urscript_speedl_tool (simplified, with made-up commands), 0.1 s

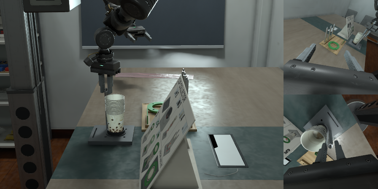R -146 439 1323, 0 100 1, -88 -1 47, 24. L -3 341 1882, 43 31 -85, -89 -2 -46, 88. Base. Camera 625, 0 33 94, 100 1 0

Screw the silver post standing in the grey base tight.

right: speedl(in_tool([0.000, 0.000, 0.000, 0.03, -0.01, -2.12]), a=5)
right: rq_move(200)
left: speedl(in_tool([0.000, 0.000, 0.000, 0.00, 0.00, 0.00]), a=5)
left: rq_move(51)
set_base([0.000, 0.000, 0.00])
